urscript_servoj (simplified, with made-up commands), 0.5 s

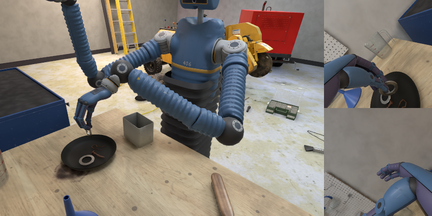R joints 61 23 1 109 43 -73 99, 778 -284 566, 51 85 13, 86 -50 -6, 116, tips 15 -27 139, 23 111 142, 6 111 142, -11 111 137. L joints 62 24 -51 101 26 -84 45, 834 29 105, 27 -4 -96, -95 14 -27, 2, tips 15 -33 144, 23 -50 142, 6 -50 142, -11 -50 137. Torso joints 429. Camera 1169 625 512, -71 -54 -46, -62 79 3
right: servoj([1.0670, 0.3941, 0.0171, 1.8980, 0.7515, -1.2679, 1.7241])
right: rq_move(0)
right: set_thumb([0.015, -0.027, 0.139])
right: set_index([0.023, 0.111, 0.142])
right: set_middle([0.006, 0.111, 0.142])
right: set_ring([-0.011, 0.111, 0.137])
left: servoj([1.0880, 0.4120, -0.8870, 1.7695, 0.4544, -1.4580, 0.7926])
left: rq_move(251)
left: set_thumb([0.015, -0.033, 0.144])
left: set_index([0.023, -0.050, 0.142])
left: set_middle([0.006, -0.050, 0.142])
left: set_ring([-0.011, -0.050, 0.137])
set_torso([0.429])

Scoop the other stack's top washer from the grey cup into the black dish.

right: servoj([1.0672, 0.3938, 0.0167, 1.8991, 0.7515, -1.2684, 1.7245])
left: servoj([1.0671, 0.3741, -0.9038, 1.6790, 0.4376, -1.4523, 0.7992])
left: rq_move(255)
left: set_thumb([0.016, -0.040, 0.143])
left: set_index([0.022, -0.047, 0.140])
left: set_middle([0.005, -0.048, 0.141])
